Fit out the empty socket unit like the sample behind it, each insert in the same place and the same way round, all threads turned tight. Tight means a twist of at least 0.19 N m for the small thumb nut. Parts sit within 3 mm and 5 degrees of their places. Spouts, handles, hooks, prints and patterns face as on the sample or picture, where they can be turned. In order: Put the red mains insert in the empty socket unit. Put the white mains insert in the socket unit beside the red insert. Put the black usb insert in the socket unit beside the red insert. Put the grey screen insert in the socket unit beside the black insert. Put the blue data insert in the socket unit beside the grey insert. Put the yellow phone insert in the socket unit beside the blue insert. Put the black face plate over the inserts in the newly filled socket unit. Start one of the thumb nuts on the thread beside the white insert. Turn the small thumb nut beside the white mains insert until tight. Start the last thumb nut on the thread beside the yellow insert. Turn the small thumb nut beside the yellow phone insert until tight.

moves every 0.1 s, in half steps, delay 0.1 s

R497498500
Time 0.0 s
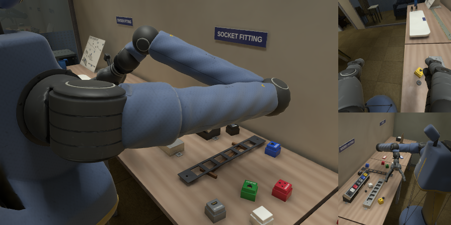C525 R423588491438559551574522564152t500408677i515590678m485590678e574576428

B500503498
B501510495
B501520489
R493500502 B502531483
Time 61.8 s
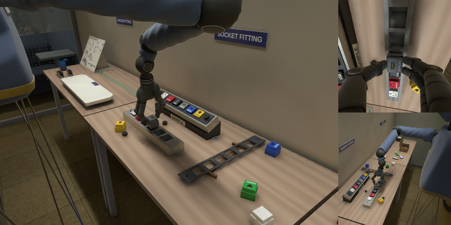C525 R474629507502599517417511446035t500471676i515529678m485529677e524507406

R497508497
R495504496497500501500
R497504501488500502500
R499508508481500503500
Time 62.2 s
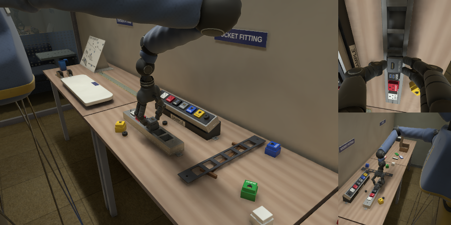C525 R474632506502599515417510446035t500471676i515528678m485529677e524508406

R499512513480500502500
R500514511481500503500
R500514506488500502500
R498514504493500501500
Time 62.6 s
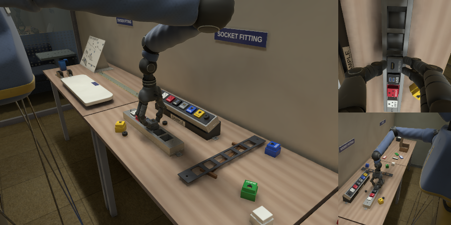C525 R474635508499600502417500445035t500471676i515528678m485529677e523508418

R497514501
R497512501
Rt500512497
hold
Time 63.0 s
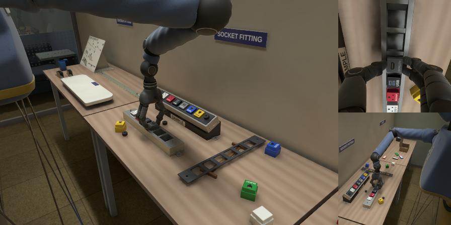C525 R474638509499600500417499445035t500471676i515528678m485529677e523510421

hold
Rt500506499i500494499m500495499
Rt500500499i500500501m500500501
R497498501t500499500i500502500m500502500
Rt500498500i500503500m500503500
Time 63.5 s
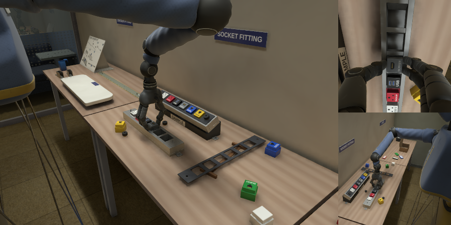C525 R474638509499600500417499445037t500470677i515529678m485529678e522510421

Rt500497500i500504499m500504499
Rt500492500i500508500m500507500
Rt500492500
hold
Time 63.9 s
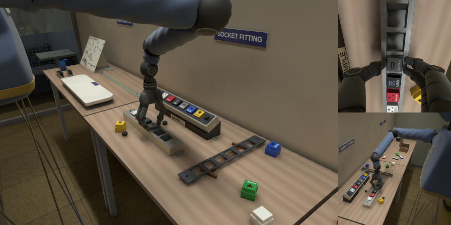C525 R474638509499600500417499445046t500466676i515534678m485534678e522510421

Rm500502500
hold
R498490499
R498478499
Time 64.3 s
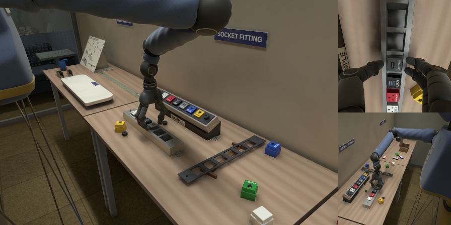C525 R474638509499600500417499445055t500460676i515538678m485538678e522510421

R498454499503502497500
R501428498507504492500e510454480
R514410493514506486500
R533408483521510481500
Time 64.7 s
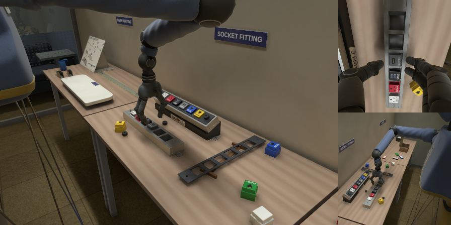C525 R475627508503600504416504446055t500460676i515538678m485538678e524505418

R556418473527516476500
R576438468531522472500
R588460465529526471500e501490388
R596476462528528475500e493500387
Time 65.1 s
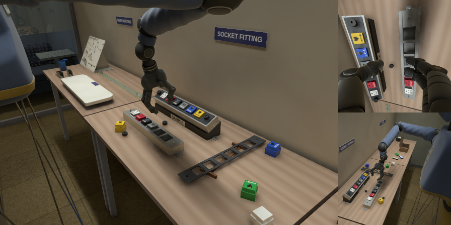C525 R492611502525594524412532464055t500460676i515538678m485538678e526496395

R598488462523530481500e488506391
R600496461515532491500
R601496464512532498500
R600500463511532500500
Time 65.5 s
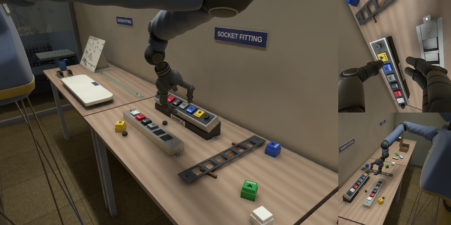C525 R511610495537589528410542486056t500460676i515538678m485538678e524496380

R602498462509532499500
R601496464508532501500e490494446
R600496463510532502500
R600496463510530502500
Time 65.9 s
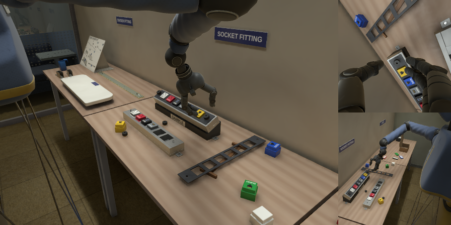C525 R533610487542587525409541510056t500460676i515538678m485538678e522496367

R600498461510530502500
R601496464511530500500
R601496464511530500500e490502472
R600496463511530500500e493498475
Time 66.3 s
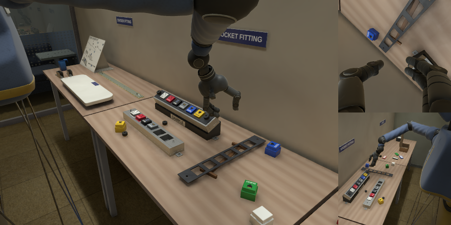C525 R555610479546586521413538533056t500460676i515538678m485538678e519496358

R601494464510530502500e495500481
R601496464512530503500e495504487
R599502465509530510500
R599512465504532521500
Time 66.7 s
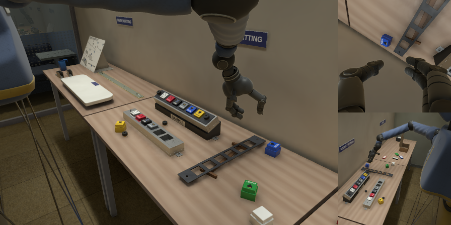C525 R577610472547586518422532554056t500460676i515538678m485538678e518496355

R595526470498528532500
R582540473495524539500e525508590
R565552479492522540500e526510610
R544560488491518537500e522524621
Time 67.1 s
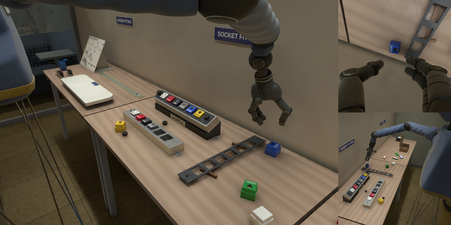C525 R597618465527596509428514568056t500460676i515538678m485538678e521497366

R522566494489514537500e517534637
R508554497490510530500e510534627
R502530501493508521500e506528602
R498512499495504511500
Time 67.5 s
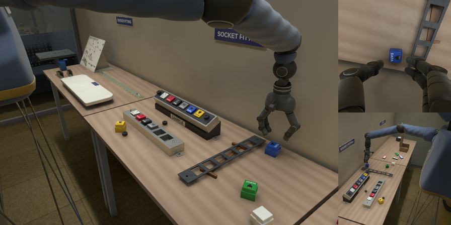C525 R601631463503600501433501574056t500460676i515538678m485538678e525502390

R496504500
hold
hold
R497498501
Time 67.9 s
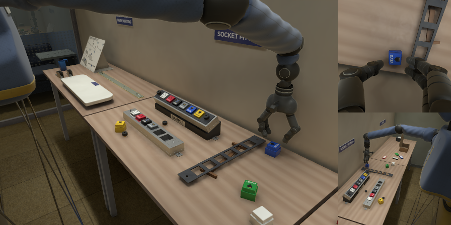C525 R601633463500600500434500575056t500460676i515538678m485538678e525503396

hold
Rt500503500i500496500m500497500
R496504500i500497500m500498500
R496516500t500502500
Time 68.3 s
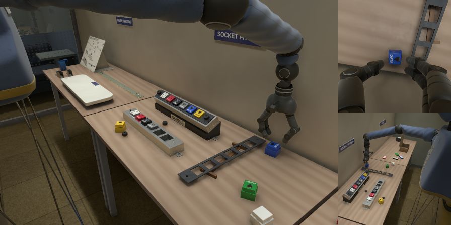C525 R601633464500600500434500575053t500462676i515537678m485537678e525503397

R494528500500498500500t500503500i500497500m500497500
R494536500500496500500t500508498i500493498m500493499
R496532498t500502500i500498500m500499500
R496520500501496498500t500498500i500502500
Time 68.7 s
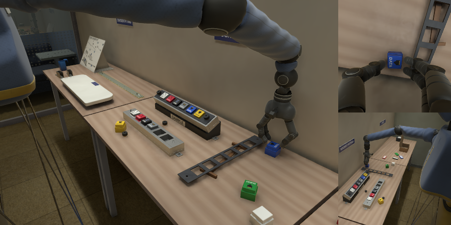C525 R601640464499600500432499574042t500467676i515532677m485533677e524507399

R496510498t500496501
R494504498
hold
hold
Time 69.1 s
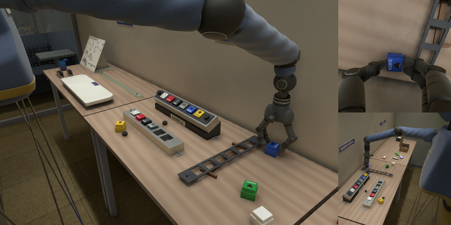C525 R600643463500600500431500573048t500464676i515535678m485535678e524509399

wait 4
R497494501
hold
hold
hold
R496496498t500505500i500495500m500496500
hold
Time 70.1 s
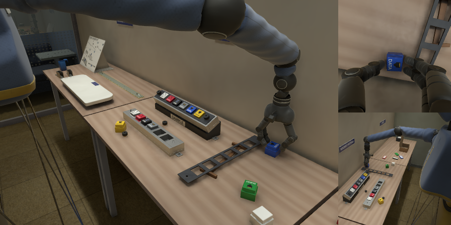C525 R601643464500600500431500573048t500464676i515535678m485535678e524509399

Rt500505500m500496500
Rt500505500i500495500m500496500
Rt500505500m500496500
Rt500499500i500501500m500500501
Rt500504498i500497499m500497499
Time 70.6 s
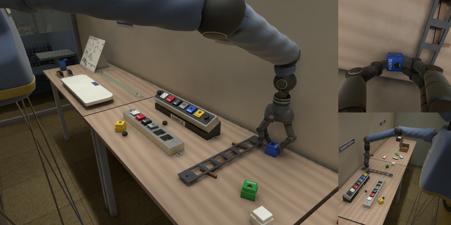C525 R601643463500600500431500573037t500470677i515529678m485530678e524509399

Rt500510497i500493498m500493498
Rt500515496i500489497m500490497
Rt500513496
Rt500513496i500489497m500489497
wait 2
R496484500
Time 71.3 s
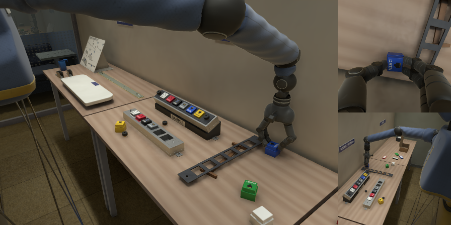C525 R601643463500600500431500573035t500472676i515529678m485529678e524509399

R496466500
R496438500501504492500
R491418501504506484500
R486406498508510475500
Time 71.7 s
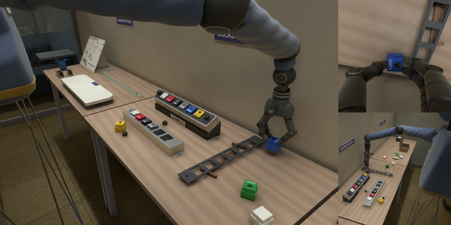C525 R601635463504600501433502574035t500472676i515529678m485529678e525505394

R478408502513512469500e488458387
R465410507517518464500e480484381
R447414513520522461500e471504380
R429426516523528464500
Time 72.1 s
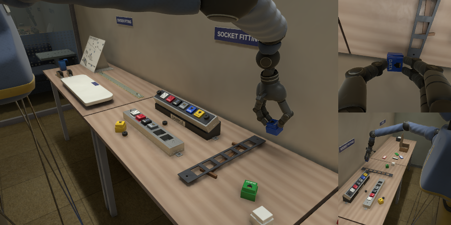C525 R596615465528596509443509581035t500472676i515529678m485529678e522497370

R411438522527532470500
R400456528529534482500
R393478529528534494500
R392492531526532506500
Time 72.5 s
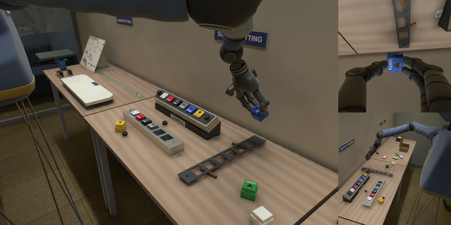C525 R578604469548586517465501594035t500472676i515529678m485529678e517498352

R392498531523532512500e499512502
R393498529523532514500e501510509
R393498529523532514500e502510512
R390498531523534514500
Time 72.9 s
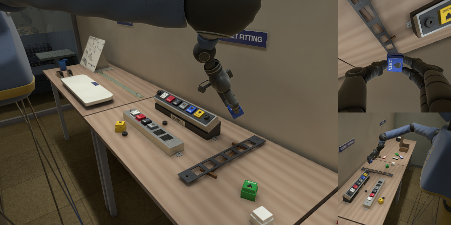C525 R556603475547586521489483598035t500472676i515529678m485529678e516501351

R390500531522534515500
R393500529520532515500e510506528
R393500529519532517500e512502535
R392498531521534517500e511506537
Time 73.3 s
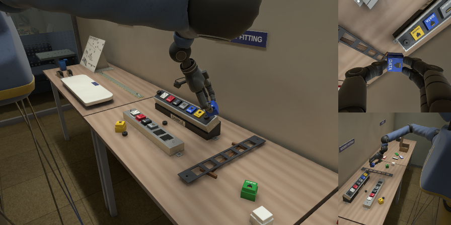C525 R533603481543587524514467593035t500472676i515529678m485529678e518503356

R393498529521534517500
R393498529519534517500
R393500529518534518500e512516550
R394506532516534524500e515498558
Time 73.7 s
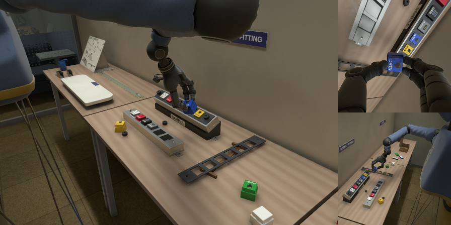C525 R511603487539588527541457581035t500472676i515529678m485529678e520505366

R396516531510534532500e519472564
R402532529504532536500e514488560
R413550527499528539500e505518545
R434568518496524537500e496544526
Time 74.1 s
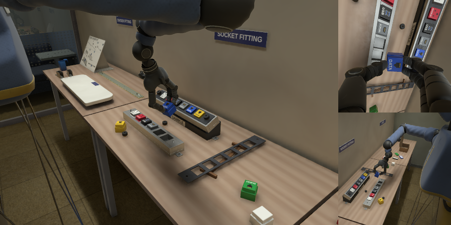C525 R489609493525594525567465565035t500472676i515529678m485529678e524503381

R463578511493520534500e493548508
R484572507493514527500e492540499
R495548502494508519500
R497524501496506509500
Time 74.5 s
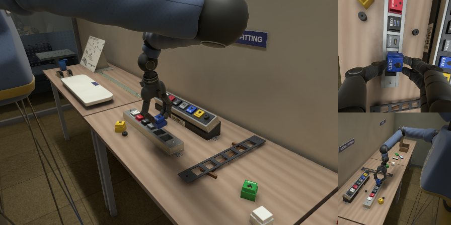C525 R482624495507598518581484556035t500472676i515529678m485529678e523512386

R498510499498502504500
R497502501
hold
hold
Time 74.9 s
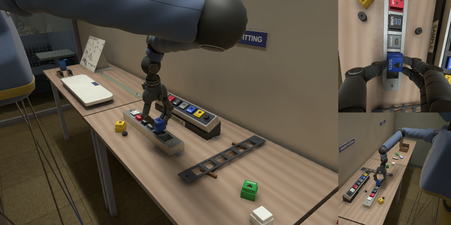C525 R482627495504599517582487556035t500472676i515529678m485529678e522514386

hold
hold
hold
R497498501
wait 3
R496506500501500498500
R496516500
R496518500501502498500
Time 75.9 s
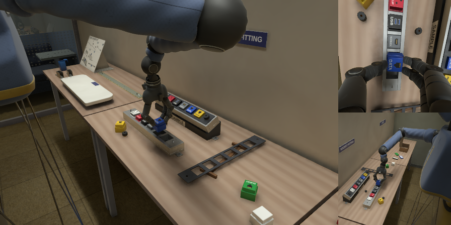C525 R482628495504598517582487555035t500472676i515529678m485529678e522514386

R497514501
R495508496498500499500
R495504496496500500500
R497504501488500502500
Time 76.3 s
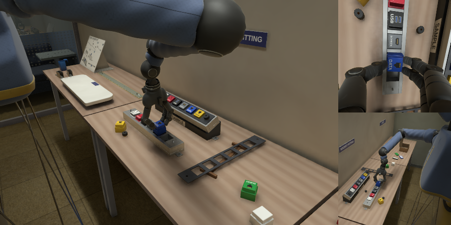C525 R482631495505598517582486555035t500472676i515529678m485529678e522517387

R499510508481500503500
R499514513480500502500e506488574
R497514512482500501500e507480568
R499512508488500502500e504480547
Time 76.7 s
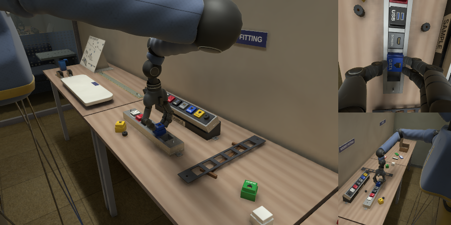C525 R482634496503600506583494556035t500472676i515529678m485529678e523516398

R498512504493500501500e502490527
R499512502e500496515
R497512501
R497508501
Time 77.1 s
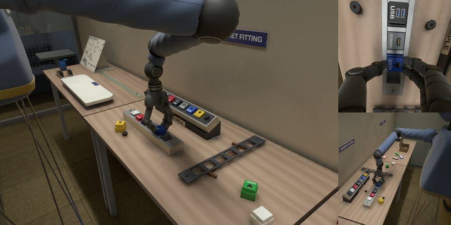C525 R482637497502600500583498556035t500472676i515529678m485529678e523513405

hold
hold
hold
Rt500506499i500494499m500494499
Rt500499500i500499500m500499500
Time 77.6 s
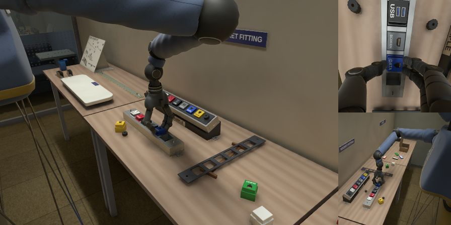C525 R482638497502600500583498556035t500472676i515529678m485529678e523513406

Rt500499500i500502500m500502500
Rt500498500i500503500m500503500
Rt500497500i500504500m500504500
Rt500491500i500507500m500507500
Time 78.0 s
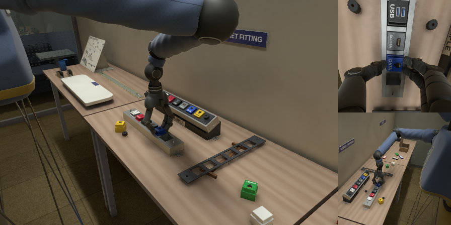C525 R482638497502600500583498556039t500469677i515531678m485531678e523513406

hold
hold
Ri500502500m500502500
hold
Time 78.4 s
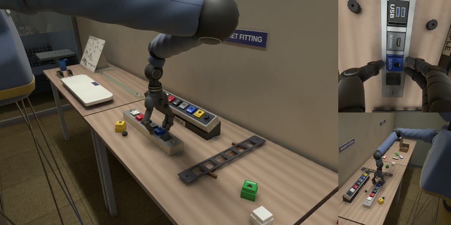C525 R482638497502600501583498556055t500461677i515538678m485538678e523513406

R496492500
R496480500
R487466505503496497500
R471452514507490492500
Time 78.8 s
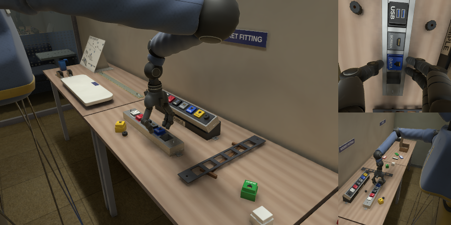C525 R482636497502600501582498556055t500460677i515538678m485538678e523513406

R444452525515482485500
R424462538523470477500e501500524
R409478543526460474500e494518536
R406488544526456474500e491528537
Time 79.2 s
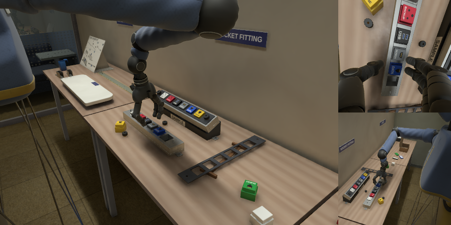C525 R470628503513598515570480568055t500460677i515538678m485538678e524511409

R407496546519456480500e487534547
R407498546508456486500e486528566
R409500549493456495500e483514588
R410502552479456504500e476496611
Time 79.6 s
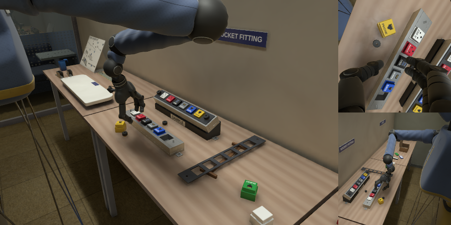C525 R451627513518594530542465584056t500460677i515538678m485538678e521516423

R416508552468458510500e472466631
R425514545462460513500e466450635
R445516534462466513500e467456612
R469516518469474511500e474458578
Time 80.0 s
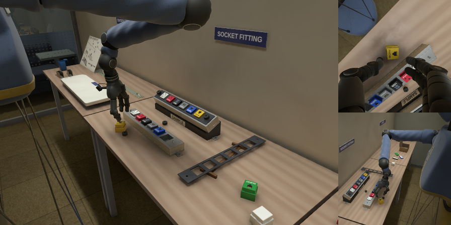C525 R434630522505599512516487598056t500460677i515538678m485538678e515511451

R490514504481486509500e484466543
R499508502491494505500e496480516
hold
hold
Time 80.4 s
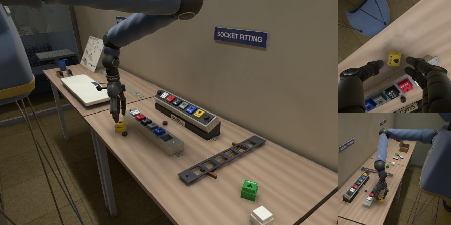C525 R432633524500600500506500600056t500460677i515538678m485538678e510504463

R497498501
hold
hold
R498508499t500501500i500499500m500499500
R499520497501502498500t500505499i500496499m500496499
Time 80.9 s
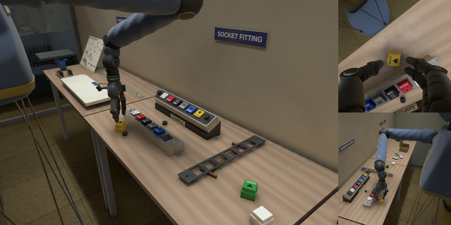C525 R432633524500600500506500600056t500460677i515538678m485538678e510504463

R499532497501504498500t500503500i500497500m500497500
R499536497500504500500t500504500i500497500m500497500
R498530499500504500500t500508498i500493499m500493499
R498520499t500502500i500498500m500498500
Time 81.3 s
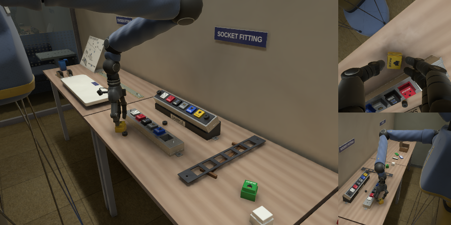C525 R432639523500600500508500600049t500464676i515535678m485535678e510509462

R498512499t500497501i500501501m500501501
R498506499i500503501m500503501
hold
Rt500499500
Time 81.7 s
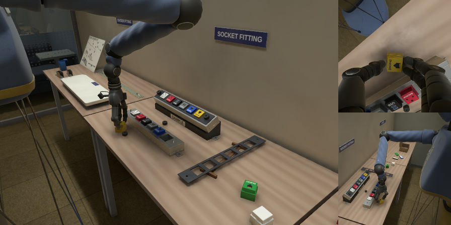C525 R432642523500600500509500600047t500465677i515534678m485534678e510512462

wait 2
Rt500505500i500494500m500495500
hold
Rt500505500i500494500m500495500
Rt500505500i500494500m500495500
